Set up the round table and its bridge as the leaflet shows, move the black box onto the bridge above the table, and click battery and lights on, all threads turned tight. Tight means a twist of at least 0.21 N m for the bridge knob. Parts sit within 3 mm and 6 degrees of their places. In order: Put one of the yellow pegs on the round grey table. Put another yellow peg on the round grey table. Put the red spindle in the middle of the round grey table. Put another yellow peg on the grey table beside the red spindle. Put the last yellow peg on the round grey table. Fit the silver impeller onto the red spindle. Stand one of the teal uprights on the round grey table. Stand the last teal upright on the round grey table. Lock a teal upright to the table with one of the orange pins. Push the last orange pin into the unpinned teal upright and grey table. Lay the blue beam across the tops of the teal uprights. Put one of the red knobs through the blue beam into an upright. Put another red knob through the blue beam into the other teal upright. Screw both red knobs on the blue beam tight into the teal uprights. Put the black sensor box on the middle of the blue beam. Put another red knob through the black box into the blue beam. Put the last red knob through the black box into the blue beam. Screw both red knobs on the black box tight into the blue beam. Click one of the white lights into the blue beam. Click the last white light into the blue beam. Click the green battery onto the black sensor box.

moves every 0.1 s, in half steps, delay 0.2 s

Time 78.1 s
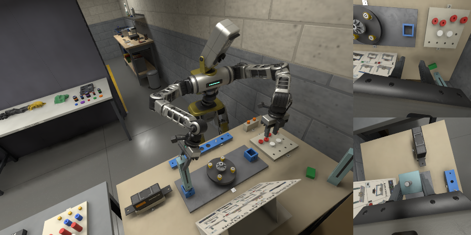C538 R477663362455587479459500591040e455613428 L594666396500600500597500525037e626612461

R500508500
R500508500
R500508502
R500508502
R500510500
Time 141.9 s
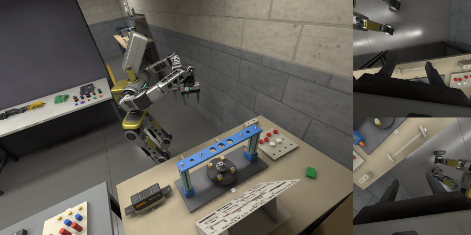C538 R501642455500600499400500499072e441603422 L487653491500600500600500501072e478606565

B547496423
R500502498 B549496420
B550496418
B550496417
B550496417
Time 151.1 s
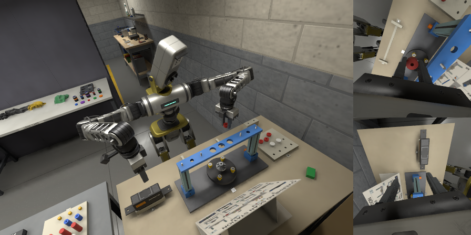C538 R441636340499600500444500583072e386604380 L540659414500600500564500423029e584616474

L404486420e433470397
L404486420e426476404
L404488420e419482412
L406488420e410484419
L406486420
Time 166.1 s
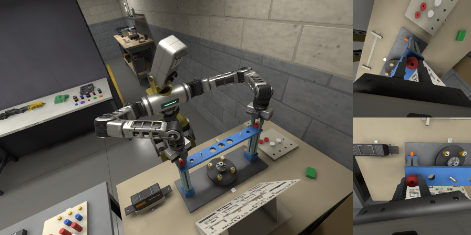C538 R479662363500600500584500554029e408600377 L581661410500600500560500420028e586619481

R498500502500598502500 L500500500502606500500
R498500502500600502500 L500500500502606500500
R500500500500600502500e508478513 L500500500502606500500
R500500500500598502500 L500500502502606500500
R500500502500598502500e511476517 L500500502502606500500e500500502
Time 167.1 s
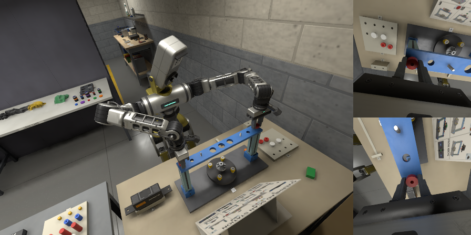C538 R479662363500600500532500405029e412590383 L581662410500600500404500472028e586621480

R500500500
R500500500502500500510 L500500500500502500511
hold
hold
hold
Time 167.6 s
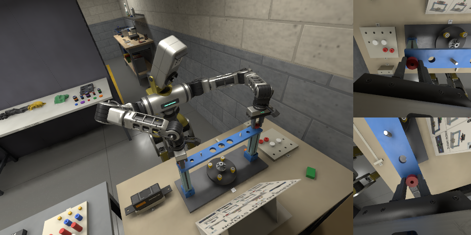C538 R479662363500600500522500402034e412589383 L581662410500600500402500482039e586621480

R500500500500492500500e503494504 L500500500500492500500
R500500500500454500500 L500500500500454500500
R500500502500414500500 L500502500500414500500e499490504
R500500500500394500500 L500502500500396500500
R498500498500390500500e490522485 L500498500500394498500
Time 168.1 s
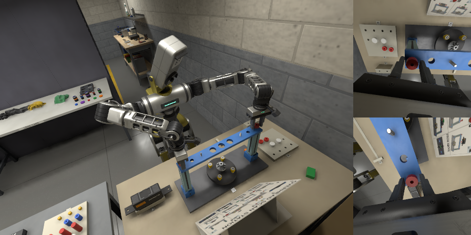C538 R479662363500600500544501410039e411591382 L581662410500600500408500461039e586620480

R500500500500390498500 L500500502502392500500
R500500500500390500500 L500500500500392500500
R500502500500390500500e496522488 L500500500500392500500
R500500500500390500500 L500500500500392500500
R500500500500390500500 L500500500500392500500e498490502
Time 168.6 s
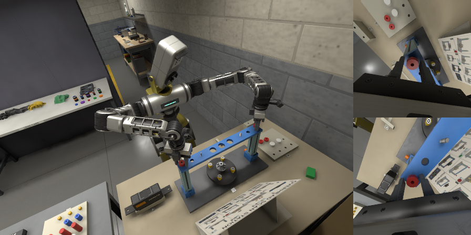C538 R479661363500600500598500480039e409596379 L581662410500600500473500404039e586620480

R500500500502390500500 L500500500500392500500
R500500500502390500500e497516492 L500500500500392500500
R500500500500392500500 L500500500500392500500
R500500500500392500500 L500500500500392500500
R500500500500390500500e497516492 L500500500502392500500
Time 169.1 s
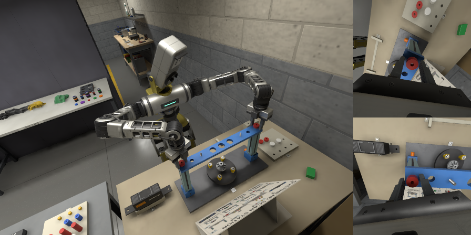C538 R479662363500600500568500573039e408602376 L581662410500600500567500426039e586619481

R500502500500390500500 L500500500502392500500
R502500500500390498500 L500500500500392500500e498492500
R500500500500390500500e499514496 L500500500500392500500
R500500500500390500500 L500498498500392500500
R500500500500390500500 L500500500500392500500
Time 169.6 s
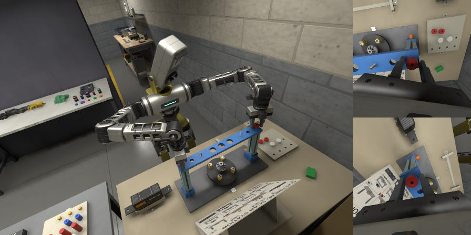C538 R479662363500600500464500593039e407607374 L581662410500600500596500527039e586617481

R500502500500390500500e499512496 L500502500500392500500
R500500500500390500500 L500500500500392498500
R500498500500390500500 L500498500500392498500e498490502
R500500500502390500500 L500500500500392500500
R500502500500390500500e499512496 L500500498500392500500
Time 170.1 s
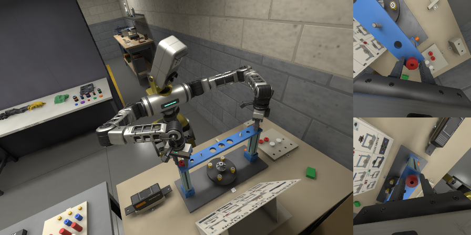C538 R479661363500600500401500517039e407611373 L581662410500600500529500596039e585617481

R500502500500390500500 L500502500500392500500
R500500500500398498500 L500500500500398500500
R500500500500436500500 L500500500500436500500
hold
hold
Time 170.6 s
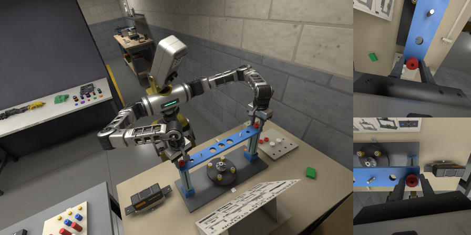C538 R479662363500600500425500434039e407615372 L581662410500600500444500583039e585616481

R500500500500500500481 L500500500500500500481
Re498492502
L500500500
hold
R500500500500508500500 L500500500500508500500
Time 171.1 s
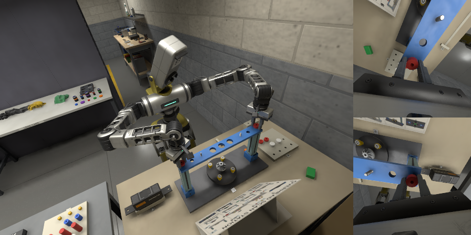C538 R479662363500600500433500426028e408614372 L581662410500600500436500577028e585616481

R500500500500546500500 L500500500500544500500e499494504
R500500500500586500500 L500500500500584500500
R500500500500606500500 L500500500500604500500
R500500498500610500500e499484504 L500500500500608500500
R500500498500610500500 L500500500500608500500
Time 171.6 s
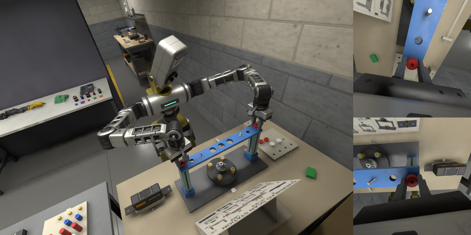C538 R479662363500600500412500452028e407613372 L581662410500600500464500593028e585616481

R500500500500610500500 L500500500500608500500
R500500500498610500500e499484506 L500500500500608500500e500502500
R498500498500610500500 L500500500500608500500
R498500498500610502500e501482506 L500500500500608502500
R498500498500610502500 L500500500500608502500
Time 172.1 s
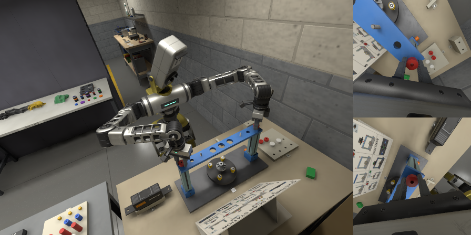C538 R479662363500600500413500549028e407610373 L581662410500600500559500581028e586617481

R498500500498610502500 L500500500500608500500
R498500500498610502500e503480508 L500500500500610500500e500500498
R498500500500610502500 L500500500500610500500
R498500500500610502500 L500500500500608500500
R498500500500610502500e506480509 L500500500502608500500
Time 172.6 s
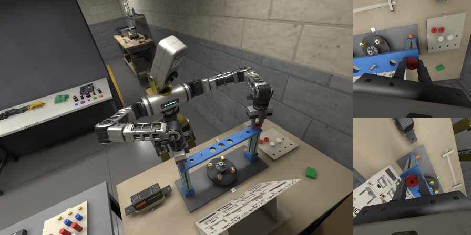C538 R479662363501600500507500600028e407605375 L581662410500600500599500483028e586618481

R498500500500610502500 L500500500502608500500
R498500500500610502500 L500500500500608500500e500498498
R498500500500610502500 L500500500500608500500
R498500502500610502500e508476511 L500500500500608500500
R500500502500610502500 L500500500502608500500
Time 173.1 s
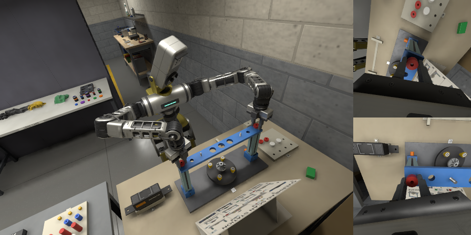C538 R479662363501600500584500555028e408601377 L581662410500600500548500412028e586619481

R500500502500610502500e510476513 L500500500502608500500
R498500500502610502500 L500500500500608500500
R498500502502610502500e510476515 L500500500500608500500e500500500
R500500502500610502500 L500500500500608500500
R500500502500610502500 L500500500500608500500
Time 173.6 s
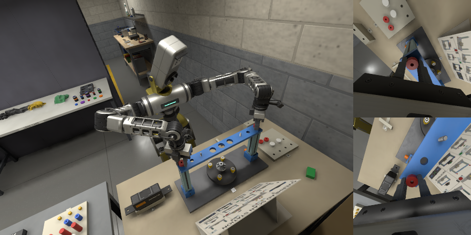C538 R479662363500600500590500457028e409595379 L581662410500600500452500412028e586621480

R500500500502602502500e511476517 L500500500500602500500
R500500500502564502500 L500500500500564500500
L500500500500524500500
R500500500500504500500
hold
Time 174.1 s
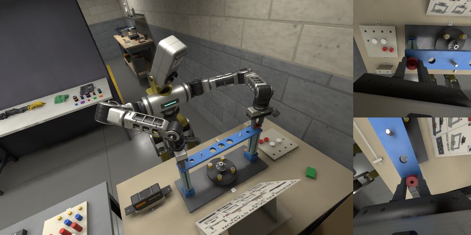C538 R479662363500600500524500403028e412589384 L581662410500600500402500481028e586621480

R500500500
R500500500502500500511 L500500500500500500511
hold
hold
hold
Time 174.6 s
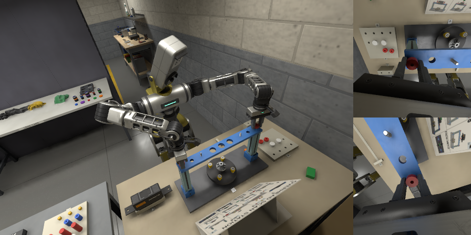C538 R479662363500600500522500402039e412589384 L581662410500600500402500483039e586621480

R500500500500492500500 L500500500500492500500
R500500500500454500500 L500500500500454500500e498490502
R500500500500414500500 L500500500500414500500
R500500500500394500500 L500500500502396500500
R500500500500390500500e492520487 L500500500502394500500
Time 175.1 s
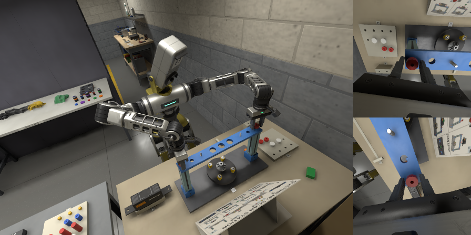C538 R479662363500600500536500407039e411590383 L581662410500600500405500469039e586621480

R500500500500390500500 L500500500500392498500
R500500500500390500500 L500500500500392498500
R498500500500390500500e492522489 L500500500500392500500e500494500
R500500500500390500500 L500500500500392500500
R500500500500390500500e496518490 L500500500500392500500
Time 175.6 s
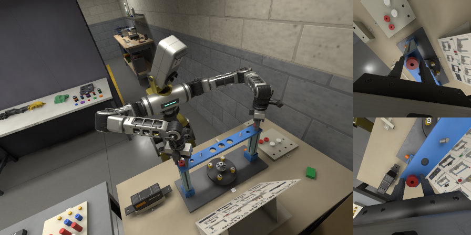C538 R479662363500600500598500480039e409597379 L581662410500600500473500404039e586620480

R500500500502390500500 L500500500500392500500
R500502500502390500500 L500500500500392500500
R500502500500392500500e497516492 L500500500500392500500e498494502
R500500500500392500500 L500500500500392500500
R500498500500390500500 L500500500500392500500
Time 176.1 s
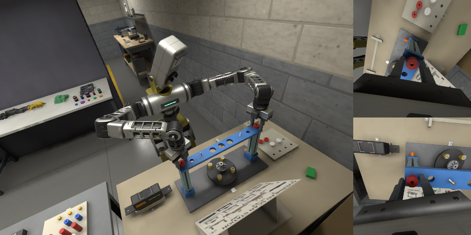C538 R479662363500600500568500573039e408603376 L581662410500600500567500426039e586619480

R500500500500390500500e497516494 L500500500500392500500
R500502500500390500500 L500500500500392500500e498492502
R500500500500390500500 L500500500500392500500
R500500500500390500500e499516494 L500500500500392500500
R500500500502390500500 L500500500500392500500
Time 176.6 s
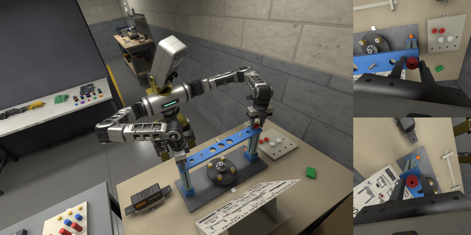C538 R479662363500600500473500596039e407607374 L581662410500600500599500517039e586618481

R500500500502390500500e499512496 L500500500500392500500
R500500500500390498500 L500500500500392500500
R500500500500390498500 L500500500500392500500e498492500
R500502500500390500500e501514496 L500500500500392500500
R500500500500390500500 L500498500500392500500
